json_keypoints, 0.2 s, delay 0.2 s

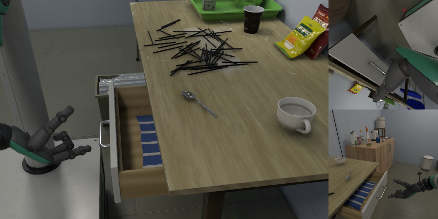R 218 212 693, -35 91 21, -7 19 -98, 85, tips 21 -14 152, 22 129 153, 8 54 93. Camera 965 336 1255, -82 12 -56, 15 99 0
{"arm": {"points": [260.6, 102.9, 668.4, 222.2, 202.3, 744.5, 214.5, 222.5, 641.9], "thumb": [21.3, -13.9, 151.7], "index": [21.5, 128.5, 153.1], "middle": [8.5, 54.3, 93.2]}}

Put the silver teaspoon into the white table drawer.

{"arm": {"points": [282.2, 102.1, 682.9, 228.6, 195.7, 751.3, 227.1, 216.1, 666.6], "thumb": [21.3, 0.7, 153.4], "index": [21.5, 117.7, 154.7], "middle": [8.3, 53.9, 92.8]}}
